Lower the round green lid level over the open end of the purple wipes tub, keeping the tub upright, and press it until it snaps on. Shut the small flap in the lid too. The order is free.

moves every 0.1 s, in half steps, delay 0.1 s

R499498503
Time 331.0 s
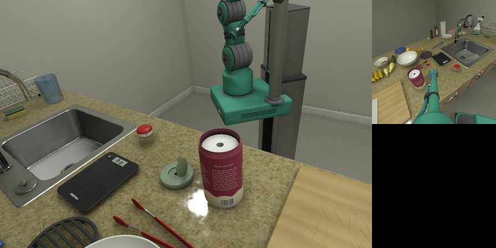C531 R529540424426556464456499590040e551492542

R492506494499500496500
R479518481498502492500
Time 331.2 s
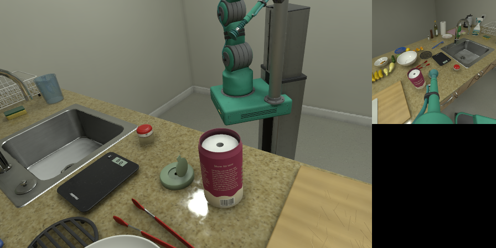C531 R529540424426557464456499590040e551492542

R464536465495504485500
R453552452493506477500
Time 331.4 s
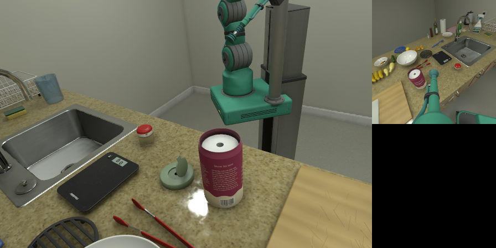C531 R526543421428559464457502590040e552492541

R448560447491506471500
R450560447488506468500
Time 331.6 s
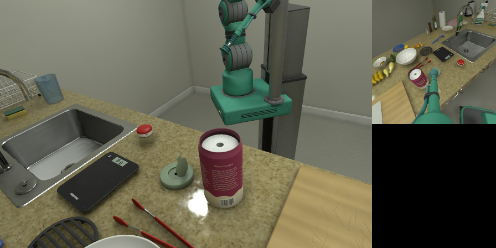C531 R520550415433565465460508591040e553492537

R452560452488506468500
R454558454488506468500
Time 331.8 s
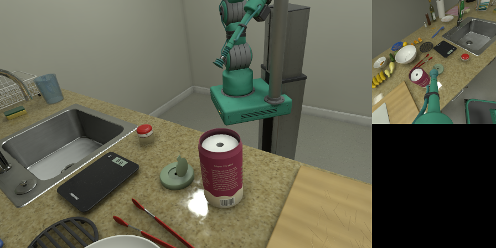C531 R515556409440571464464516592040e553493534

R457560455487506466500
R459560456487508466500
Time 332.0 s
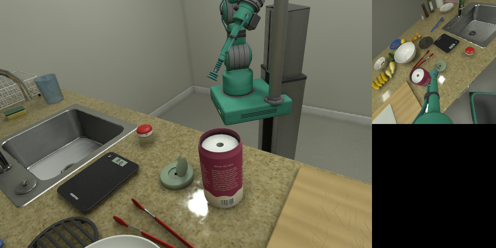C531 R510563404448577463469524592040e553493530

R460562460488508468500
R460566460488506468500
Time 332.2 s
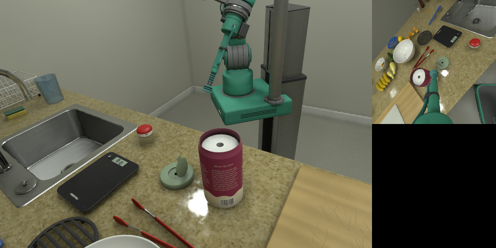C531 R506570399457581461476531592040e551494525

R460570458488506468500
R458576459490506468500
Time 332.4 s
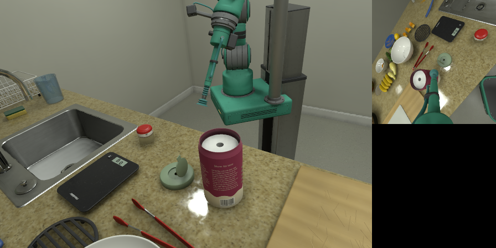C531 R501578395466584459483538591040e549495520

R460582458491506471500
R463586461491506478500
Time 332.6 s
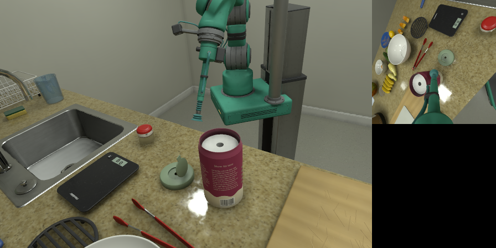C531 R497587390475587457490542590040e545497514

R469576468491502486500
R476560476
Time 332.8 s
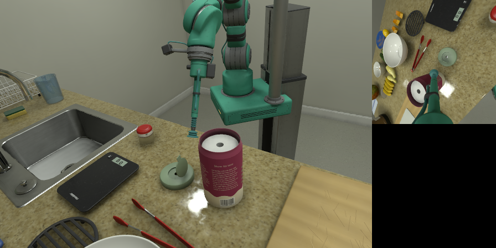C531 R493596385481587455495545589040e541499507

R485538486498500501500
R494520494
